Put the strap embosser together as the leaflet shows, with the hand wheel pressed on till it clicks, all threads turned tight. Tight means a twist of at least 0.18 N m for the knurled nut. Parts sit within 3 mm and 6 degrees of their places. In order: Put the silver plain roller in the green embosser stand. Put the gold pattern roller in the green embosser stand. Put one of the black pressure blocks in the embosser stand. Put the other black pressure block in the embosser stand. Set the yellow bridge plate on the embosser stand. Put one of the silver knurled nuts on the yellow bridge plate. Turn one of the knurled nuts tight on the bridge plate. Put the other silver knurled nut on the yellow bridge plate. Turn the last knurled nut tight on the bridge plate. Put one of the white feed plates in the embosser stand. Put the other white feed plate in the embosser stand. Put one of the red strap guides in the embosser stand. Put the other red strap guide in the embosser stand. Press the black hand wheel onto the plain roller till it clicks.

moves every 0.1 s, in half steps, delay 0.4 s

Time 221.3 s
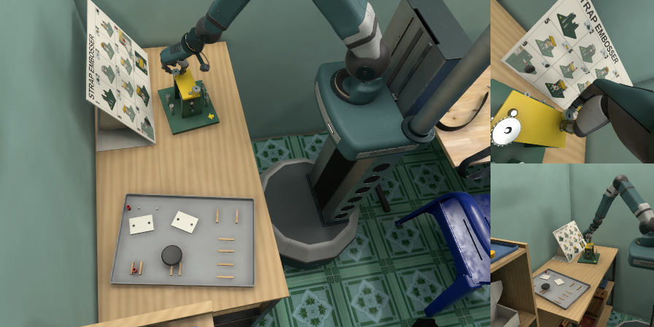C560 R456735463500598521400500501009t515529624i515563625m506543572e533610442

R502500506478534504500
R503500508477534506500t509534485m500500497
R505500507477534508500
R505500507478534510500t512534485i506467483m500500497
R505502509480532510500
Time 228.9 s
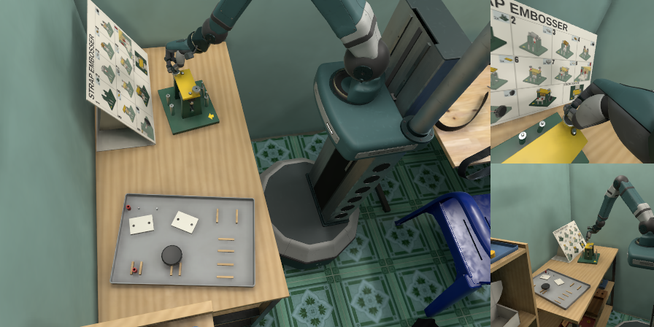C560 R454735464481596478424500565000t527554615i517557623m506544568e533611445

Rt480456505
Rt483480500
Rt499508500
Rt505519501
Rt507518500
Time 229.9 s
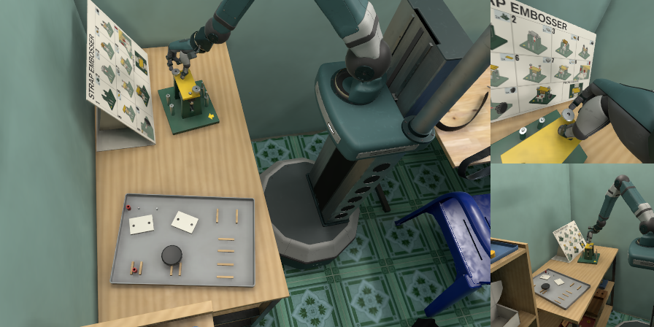C560 R456735464481596478424500565021t514521625i515571626m507543574e534610445

R493498494531452484500
R497500492531452486500
R497500492533450490500
R499500492534450494500
R499500492533454496500t500503500i500492500
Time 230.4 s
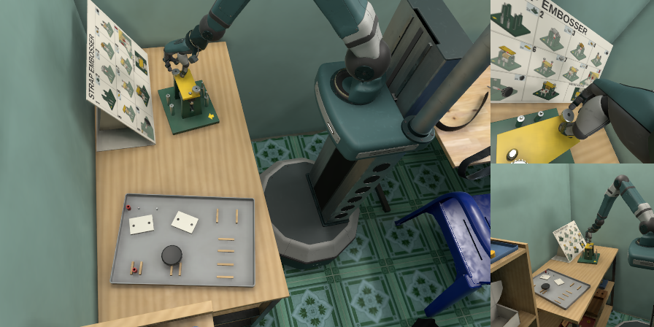C560 R456735464495599491410500543019t515523624i515571626m507543574e533610444

R500500494520472497500
R501500497t500503500i500492500
R500500500t500504500i500494500
R500500500500500500500t500504500i500497499
Rt501500500i501494499
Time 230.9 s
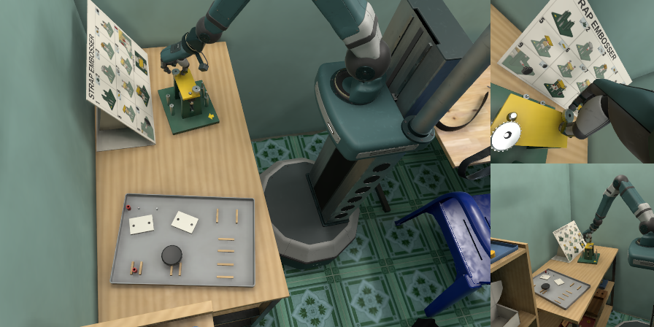C560 R456735463500598520400500502016t515524624i514568626m507543574e533610442

Rt501513496i503482494m500500499
Rt503526491i506469487m500500497
R502500499498502501500t504535485i508462480
R503500501490514502500m500500497
R501500504482524502500t504534486i508462481m500500497
R501500504477530502500m500500497
R501500504475534503500m500500497
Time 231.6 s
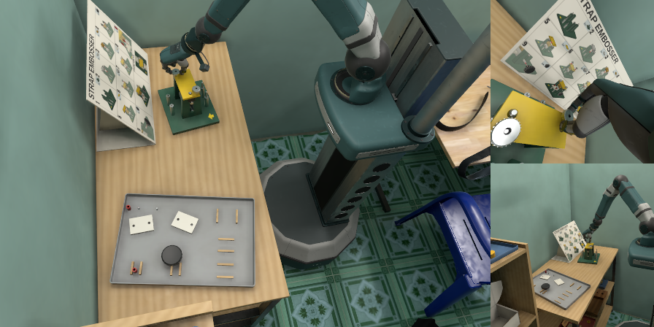C560 R456735463500598521400500501010t515528624i515562626m507544573e533610442

R504500505476534505500
R505500507477534506500t508534485m500500497
R507500506477534508500
R507502506477534508500t511534486i507464481m500500497
R507502508478534510500
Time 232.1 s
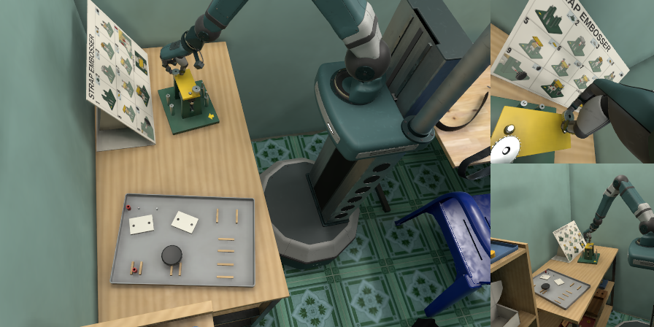C560 R455735463501600506402500521009t512528624i515561626m507544568e533610443

R507502508479532512500t515534486m500501498
R509502507481532511500
R509502507481528511500
R508502505488520509500t519533486m500500499
hold
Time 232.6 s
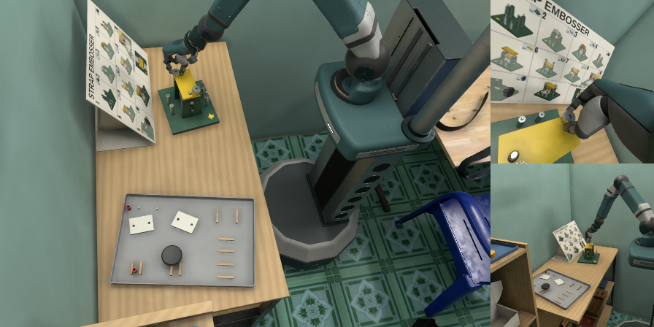C560 R455735463492599487413500549008t507530623i517561626m507544565e533610444

Rt521533486
hold
R500500500500500500500t522533486i506464481
hold
Rt524533485
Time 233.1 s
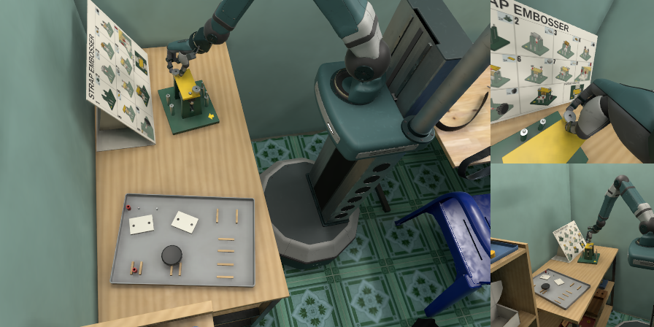C560 R456735463481596478423499564007t505531622i517561626m507545563e533610445

hold
Rt521530488i505468485
Rt510513497i502486495
Rt499500500i500501500
Rt499497500i499503500
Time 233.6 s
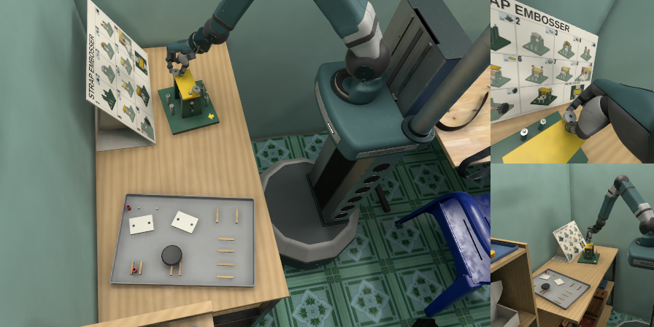C560 R455735463481596478422499563008t505530622i516561626m507545563e533610444

Rt500495500i499504500
Rt506491501i499509499m500499504
Rt509492501i499508498m500498507
Rt508498502i499504499m500498507
Rt506502501m499500506
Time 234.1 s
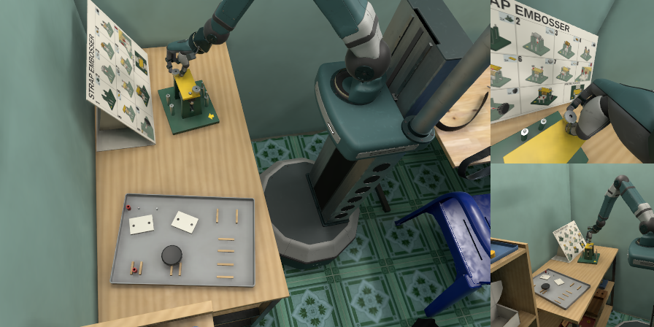C560 R455735463481596478423499563011t503528622i516564627m507545563e533610444

Ri499498500m499501505
Ri500499500
Ri500499500
Rt501500500
Ri500499500
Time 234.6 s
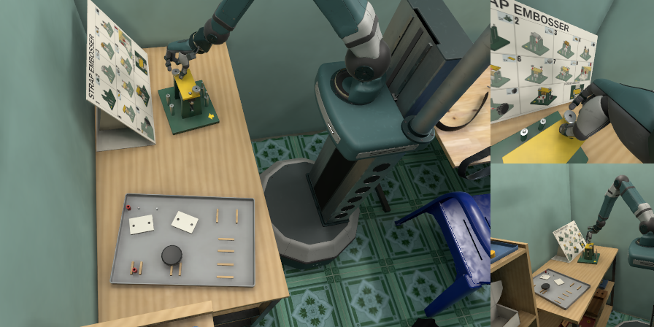C560 R456735463481596478423499564019t513523624i515571625m506543571e533610445

R503494503
R507488506499502498500m500500501
R515478507501500497500
R527468509505496496500t500496500i500504500
R546462515511490494500t500484500i500516500
R567464520515486490500t500478500i500522500
R579468524519484487500i500517500
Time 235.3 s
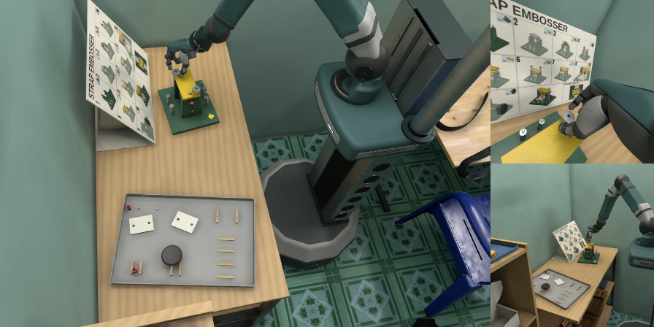C560 R456733464481596478423500564018t515524624i515571625m506543574e534609445

R584470526519482487500
R583472527519484487500
R577476525517486487500
R561482520513488489500
R539488513507492491500
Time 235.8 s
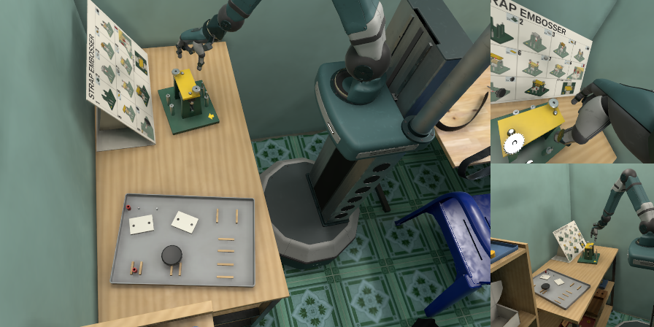C560 R470725468489599487418499557047t515505624i515591626m506543574e546601443

R520494508504496494500
hold
hold
hold
R501500502 B500500501
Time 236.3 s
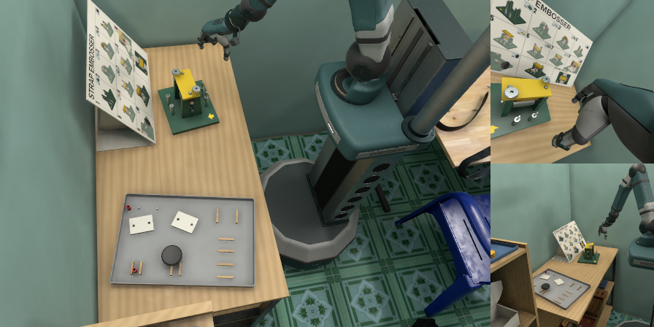C560 R487719474499600499412500547052t515501624i515592626m506543574e559594441

B500500505
B500500511
B500500519
B500500526
R499500498 B500500533
B500500539
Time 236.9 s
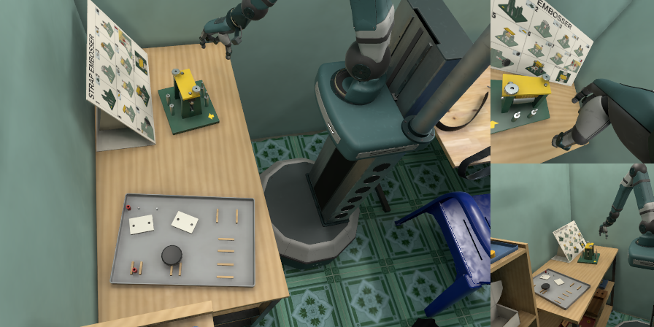C560 R488719474500600500411500546052t515501624i515592626m506543574e559594441

B500500546
B500500551
B500500557
R499500498 B500500562
B500500567
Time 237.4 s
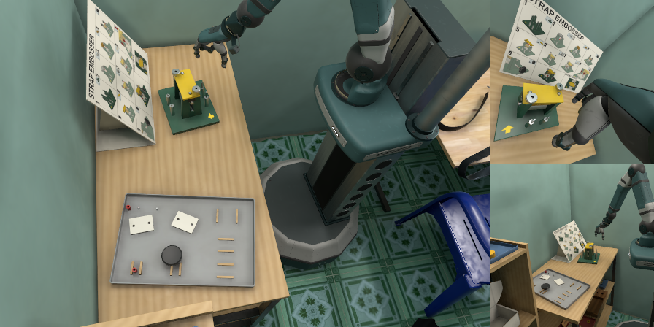C560 R484719462500600500407500537052t515501624i515592626m506543574e558594437

R499500498500500500500 B500500571
B500500575
B500500579
B500500582
B500500584
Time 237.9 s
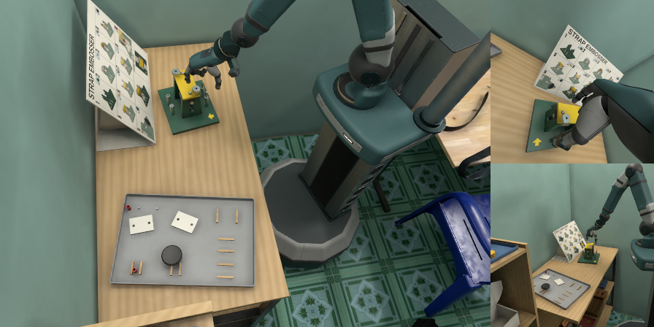C560 R480719436500600500401500516052t515501624i515592626m506543574e558594427

B500500586
B500500588
B500500589
B500500589
B500500588
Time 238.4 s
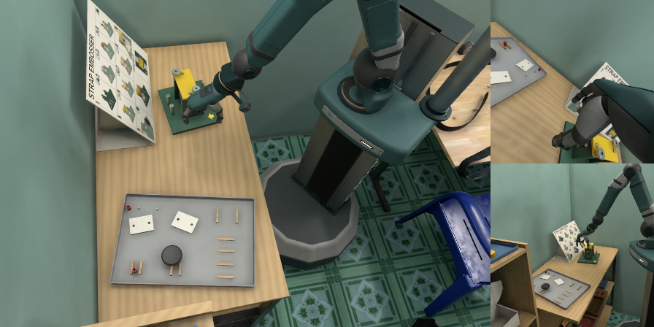C560 R483719400500600500401500488052t515501624i515592626m506543574e560594414

B500500587
B500500586
B500500584
B500500581
B500500578
